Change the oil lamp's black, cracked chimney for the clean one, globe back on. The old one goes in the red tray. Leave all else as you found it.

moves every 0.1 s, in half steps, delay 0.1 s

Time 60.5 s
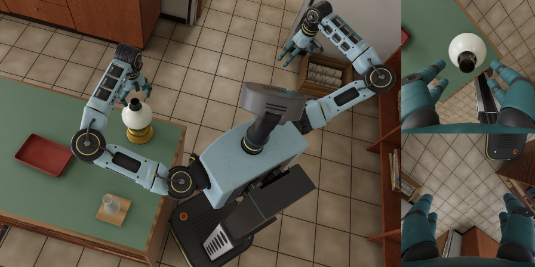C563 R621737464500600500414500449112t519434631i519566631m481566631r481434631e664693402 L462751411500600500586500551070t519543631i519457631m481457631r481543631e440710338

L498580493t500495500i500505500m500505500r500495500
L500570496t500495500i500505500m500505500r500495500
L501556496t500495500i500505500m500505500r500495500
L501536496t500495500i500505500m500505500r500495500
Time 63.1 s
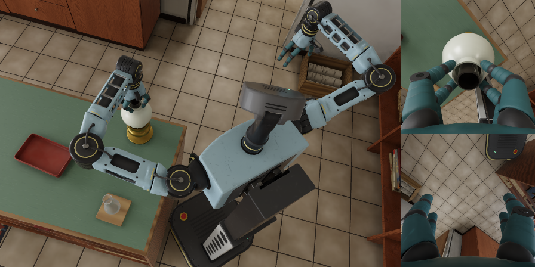C563 R621737464500600500414500449112t519434631i519566631m481566631r481434631e664693402 L461757410500600500586500551037t519527631i519473631m481475631r481524631e440711337

L501354496t500489497i500519495m500518494r500482494
L501346496t500488497i500520494m500519494r500481494e523436517
L496348499e531420514
L470368501e534414506
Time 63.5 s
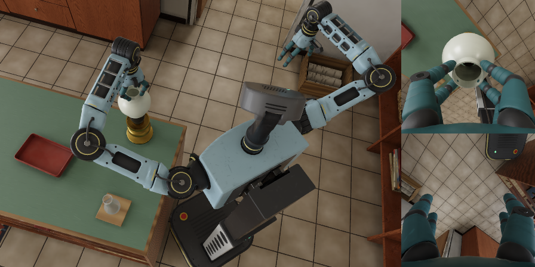C563 R621737464500600500414500449112t519434631i519566631m481566631r481434631e664693402 L461737410500600500586500551037t519526630i519474631m481476631r481524631e442705338

L438396506e533424502
L399438513e525452507
L372478516e514482514
L358518519e505508521
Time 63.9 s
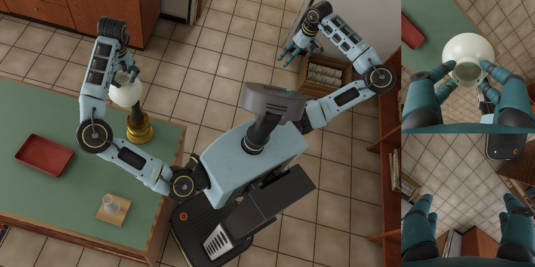C563 R621737464500600500414500449112t519434631i519566631m481566631r481434631e664693402 L452722412501600500586500551037t519526630i519474631m481476631r481524631e446693339

L358550519
L372578516501500503500
L388600513
L411622509
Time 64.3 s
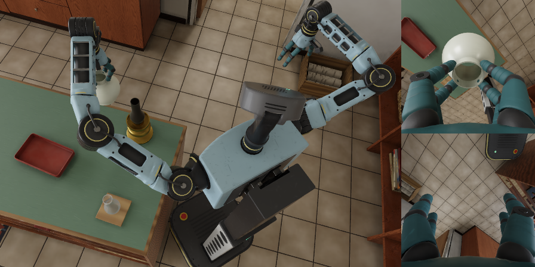C563 R621737465500600500414500449112t519434631i519566631m481566631r481434631e664693402 L430729415501600500586499551037t519526630i519474631m481476631r481524631e447695343

L431636506
L452648503
L470654501
L484656498
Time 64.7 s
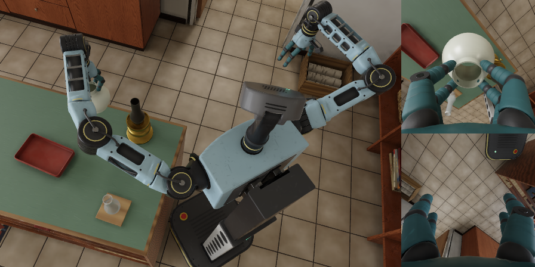C563 R621737464500600500414500449112t519434631i519566631m481566631r481434631e664693402 L419753417501600499586500551037t519526630i519474631m481476631r481524631e444706345

L493656497
L499656497
L501652496
L501634496
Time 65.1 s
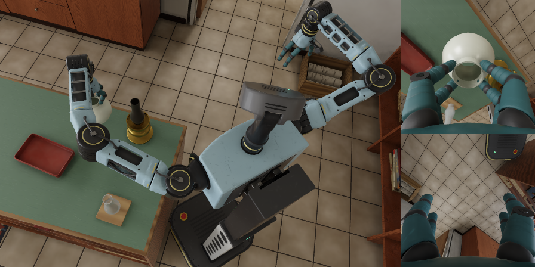C563 R621737464500600500414500449112t519434631i519566631m481566631r481434631e664693402 L418777417500600499586500551037t519526630i519474631m481476631r481524631e442716345

L502610494
L503582497
L504558495
L503532497
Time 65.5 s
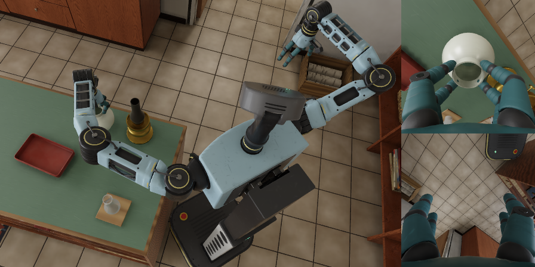C563 R621737464500600500414500449112t519434631i519566631m481566631r481434631e664693402 L418791417500600500586500551037t519526630i519474631m481476631r481524631e442721345

L501516496
hold
hold
hold
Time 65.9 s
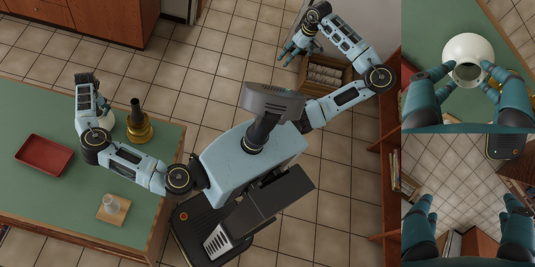C563 R621737464500600500414500449112t519434631i519566631m481566631r481434631e664693402 L418794417500600500586500551036t519526630i519474631m481476631r481524631e442723346

Lt499491498i501515496m501514496r501486496
Lt500497499i500505499m500505499r500495499
Lt500501500i500499500m500499500r500501500
Lt500503500i500497500m500497500r500503500
Lt500505500i500495500m500495500r500505500
Lt500507500i500493500m500491500r500509500
hold
Lt499502500i500497500m500495500r500505500
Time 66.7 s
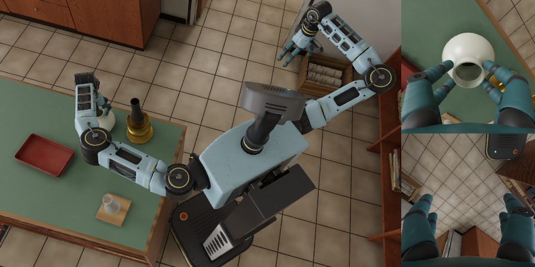C563 R621737464500600500414500449112t519434631i519566631m481566631r481434631e664693402 L418794417500600500586500551049t519533631i519468631m481469631r481531631e442723346

hold
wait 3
L501494498
L501476498
L501452498
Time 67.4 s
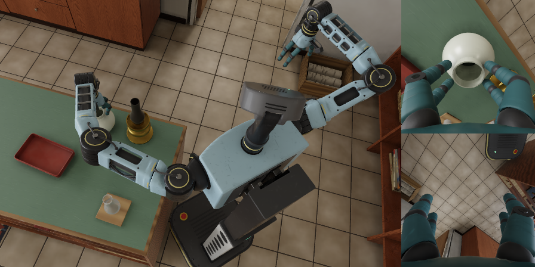C563 R621737464500600500414500449112t519434631i519566631m481566631r481434631e664693402 L418793417500600500586500551052t518534631i519466631m481466631r481534631e442723346

L501418496
L506392496
L513370494
L522362493
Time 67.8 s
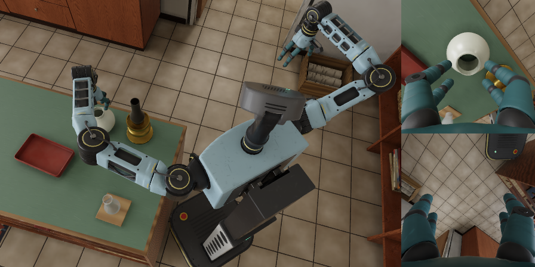C563 R621737464500600500414500449112t519434631i519566631m481566631r481434631e664693402 L418781417500600500586500551052t518534631i519466631m481466631r481534631e441719344

L538360491e504442484
L556366489e506440485
L581384484
L601402481
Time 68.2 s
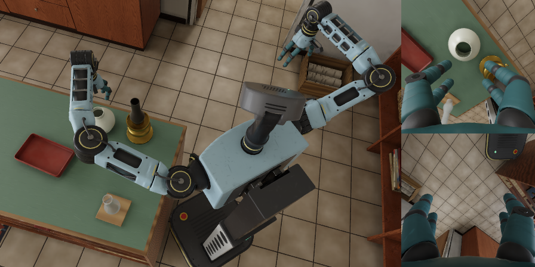C563 R621737464500600500414500449112t519434631i519566631m481566631r481434631e664693402 L424760416500600501586500551052t518534631i519466631m481466631r481534631e441710341

L622432478
L633456476
L636478475
L631490475
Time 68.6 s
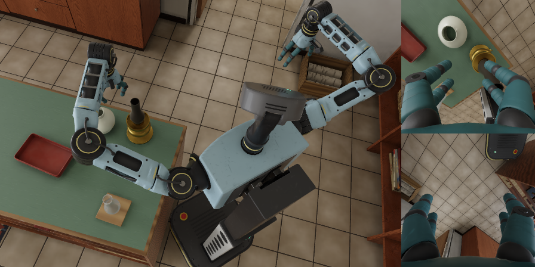C563 R621737464500600500414500449112t519434631i519566631m481566631r481434631e664693402 L443749413499600501586500551052t518534631i519466631m481466631r481534631e441705337

L610498480
L584500483
L551500489
L526500493
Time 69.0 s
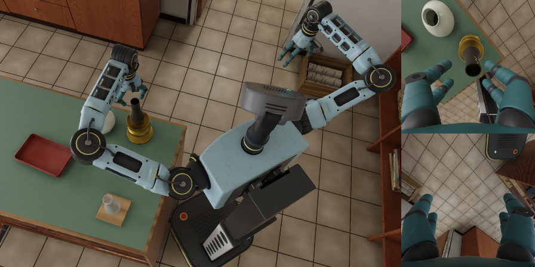C563 R621737464500600500414500449112t519434631i519566631m481566631r481434631e664693402 L460749410499600500586501551052t518534631i519466631m481466631r481534631e442703336

hold
hold
hold
hold
L501512498t500495500i500505500m500505500r500495500
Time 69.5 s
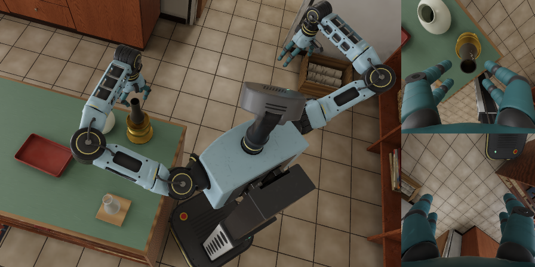C563 R621737464500600500414500449112t519434631i519566631m481566631r481434631e664693402 L461749410500600500586500551052t518534631i519466631m481466631r481534631e442703336

L501528498
L501546498r500495500
L499554497t500496500i500505500m500505500r500495500
L499552497t500496500i500505500m500505500r500495500
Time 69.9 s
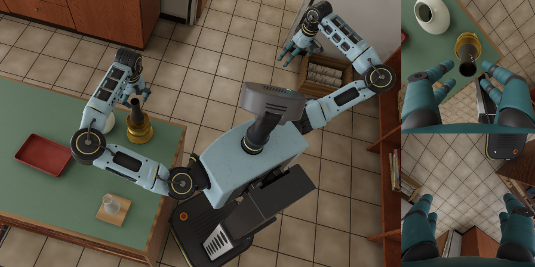C563 R621737464500600500414500449112t519434631i519566631m481566631r481434631e664693402 L461755410500600500586500551042t518529631i519471631m481471631r481529631e441705337

L500542496t500496500m500505500r500495500e497510497
L500528496t500496500i500505500m500505500r500495500
Lt500496500i500505500m500505500r500495500
Lt500496500m500505500r500495500
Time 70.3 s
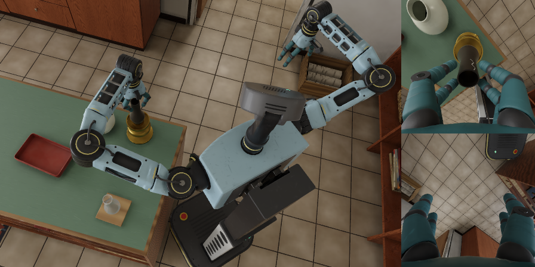C563 R621737464500600500414500449112t519434631i519566631m481566631r481434631e664693402 L461760410500600500586500551033t518525631i519475631m481476631r481524631e441707336

Lt500496500i500504500m500505500r500495500
Lt500496500i500504500m500505500r500495500
Lt500496500i500504500m500505500r500495500
Lt500496500i500504500m500505500r500495500
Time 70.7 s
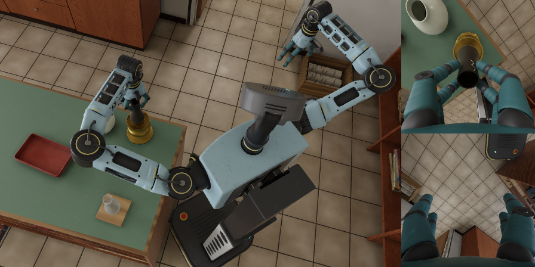C563 R621737464500600500414500449112t519434631i519566631m481566631r481434631e664693402 L461760410500600500586500551024t518520631i519480631m481481631r481519631e441707336

Lt500496500i500504500m500505500r500495500
Lt500496500i500504500m500505500r500495500
Lt500501500i500502500m500500501r500495500
Lt500498500i500504499m500504499r500496499
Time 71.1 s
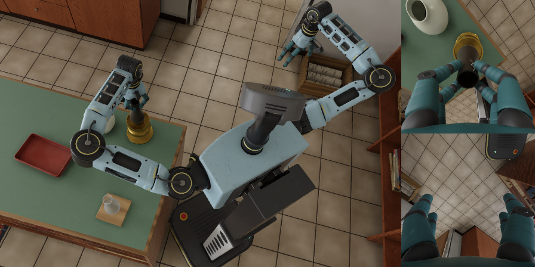C563 R621737464500600500414500449112t519434631i519566631m481566631r481434631e664693402 L461760410500600500586500551017t518516631i519483631m481486631r481514631e441707336

Lt500493497i500511495m500511495r500490495
Lt500489496i500517493m500517492r500485493
Lt500492497i500514495m500512495r500489495
Lt500492497
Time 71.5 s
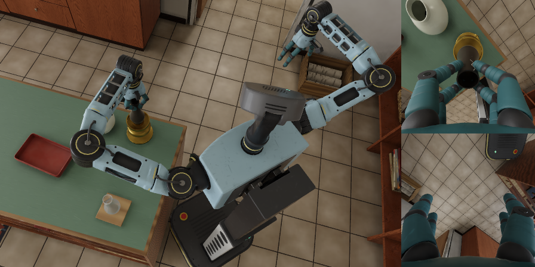C563 R621737464500600500414500449112t519434631i519566631m481566631r481434631e664693402 L461760410500600500586500551015t519515630i519484630m481490630r481510630e441707336

Lm500508497
Li500514495
hold
L501490498
L501474498
L493450495t500491497i500515494m500510496r500490496
L481430488
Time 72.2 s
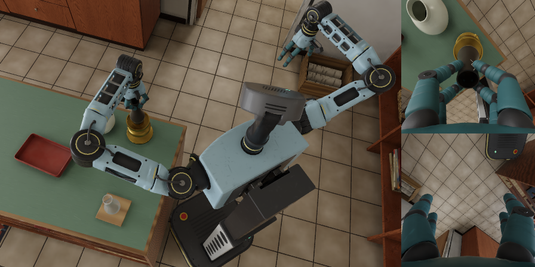C563 R621737464500600500414500449112t519434631i519566631m481566631r481434631e664693402 L461758410500600500586500551015t519515630i519484631m481490630r481510630e441706336

L454426474t499490496i500517493m500511495r500489495
L421444459t499489496i500519492m500512495r500487495
L392466446t499488495i500520491m500513494r500487494
L374484437
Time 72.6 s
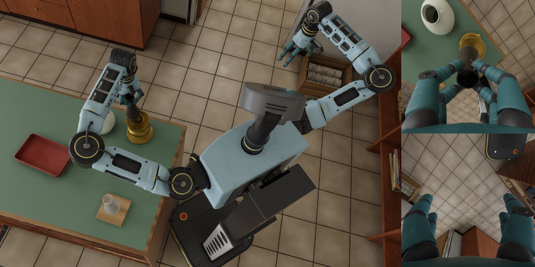C563 R621737464500600500414500449112t519434631i519566631m481566631r481434631e664693402 L454748407500600500586500551014t519515630i519485631m481490630r481509630e440705330

L367494433e489514434
L365500432
L365500432
L367500433
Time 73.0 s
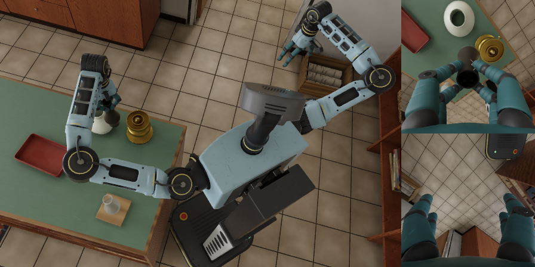C563 R621737464500600500414500449112t519434631i519566631m481566631r481434631e664693402 L433747397501600500586499551014t519515630i519485631m481490630r481509630e438707321

L367502433
L365504432
L367510434
L367518434
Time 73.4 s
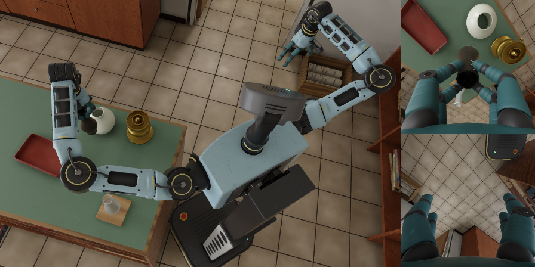C563 R621737464500600500414500449112t519434631i519566631m481566631r481434631e664693402 L415747388501600500586499551014t519515630i519485631m481490630r481509630e438709317

L370532436
L376546438
L385566442e497514520
L400588449e499520521
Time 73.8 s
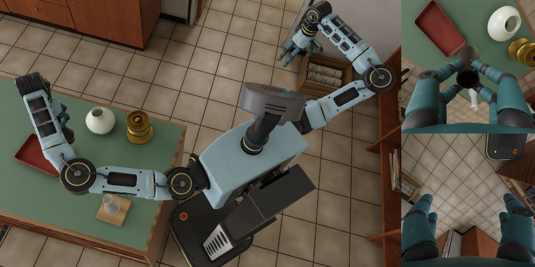C563 R621737464500600500414500449112t519434631i519566631m481566631r481434631e664693402 L395751379502600500586498551014t519515630i519485631m481490630r481509630e437711317

L418606458
L439616468
L461610479
L479592488i501520491m501512495r501488495
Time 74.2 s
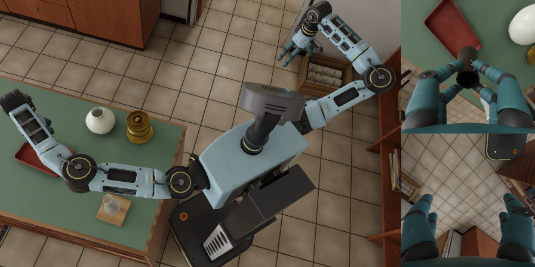C563 R621737464500600500414500449112t519434631i519566631m481566631r481434631e664693402 L379769371501600500586499551014t519515630i519485631m481490630r481509630e437716321

L491564495
L497536497
hold
hold
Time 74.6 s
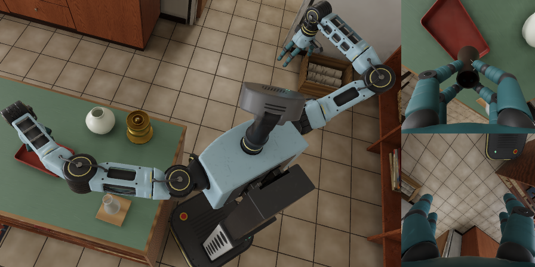C563 R621737464500600500414500449112t519434631i519566631m481566631r481434631e664693402 L377779371501600500586500551014t519515630i519485631m481490630r481509630e437719322

L503500499
hold
hold
L503512499i501520491m501512495r501488495
L503526499i501520491m501512495r501488495
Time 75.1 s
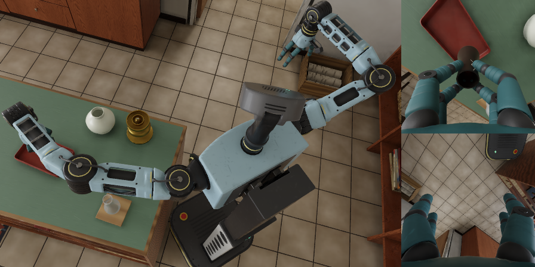C563 R621737464500600500414500449112t519434631i519566631m481566631r481434631e664693402 L377780371500600500586500551014t519515630i519485631m481490630r481509630e436719322

L503538499i501520491m501512495r501488495
L503538499i501520490m501512494r501488494
L503534499i501520490m501512494r501488494
L503526499i501520490m501512494r501488494
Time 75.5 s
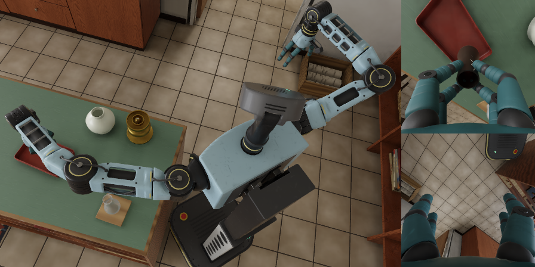C563 R621737464500600500414500449112t519434631i519566631m481566631r481434631e664693402 L377786371500600500586500551014t519515630i519485630m481491630r481509630e436721322

L503516499i501520491m501512495r501489495
Li501520491m501512495r501489495
L501502498i501520491m502512495r502488495
Li501520491m502512495r502488495
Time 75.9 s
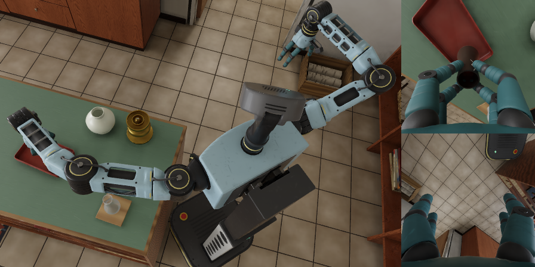C563 R621737464500600500414500449112t519434631i519566631m481566631r481434631e664693402 L378787371500600500586500551013t519515630i519485630m481491630r481509630e436722323

Li502520491m502512495r502489495
Li502520491m502512495r502488495
L501500498i502520491m502512495r502488495
Li502520491m502512495r502488495
Li502520491m502512495r502488495
Li502520491m502512495r502488495
Lt499490496i501517492m502510495r502490495
Lt500496498i501507497m501504498r501496498
Lt500501500i500499500m500499500r500501500
Lt500503500i500497500m500497500r500503500
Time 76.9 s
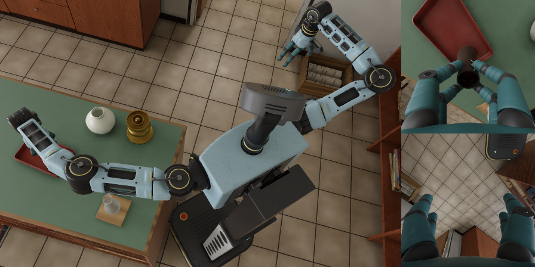C563 R621737464500600500414500449112t519434631i519566631m481566631r481434631e664693402 L378787371500600500586500551015t519516630i519484630m481490630r481510630e436722323

L501502498t500504500i500496500m500495500r500504500
Lt500515500i500486500m500481500r500519500
Lt499522500i500479500m500473500r500527500
Lt499515500i500485500m500480500r500521500
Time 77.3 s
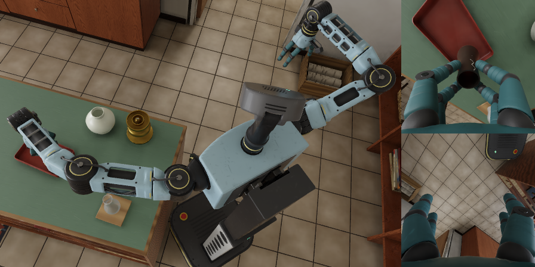C563 R621737464500600500414500449112t519434631i519566631m481566631r481434631e664693402 L377788371500600500586500551026t519521630i519479631m481484630r481516630e436722323

L503498499t500505500i500493500m500491500r500510500
Lr500502500
Lt500498501m500500501
hold
hold
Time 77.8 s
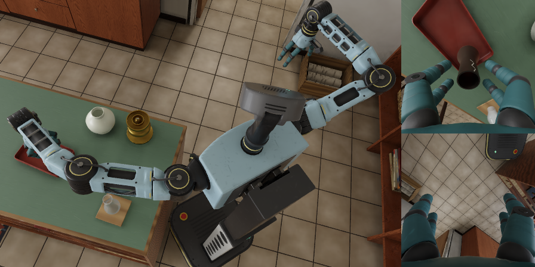C563 R621737464500600500414500449112t519434631i519566631m481566631r481434631e664693402 L377788371500600500586500551053t519534631i519465631m481466631r481535631e436722323

hold
L503496499
L503478499
L503456497
L516432485
L537420469
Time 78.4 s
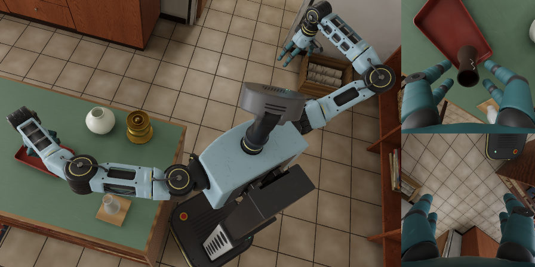C563 R621737464500600500414500449112t519434631i519566631m481566631r481434631e664693402 L378785371500600500586500551053t518534631i519465631m481466631r481535631e436721322

L567432446
L594454427
L612478412
L622490405
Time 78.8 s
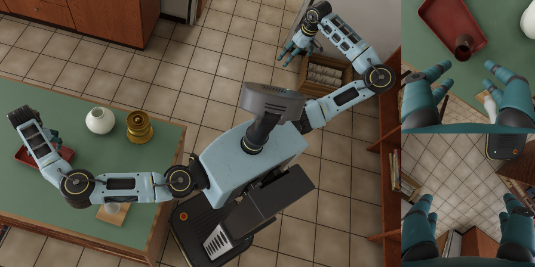C563 R621737464500600500414500449112t519434631i519566631m481566631r481434631e664693402 L385775365499600500586501551053t518534631i519465631m481466631r481535631e437719307

L624498404
L626500404
L626500404e574540383
L627500403e581540394
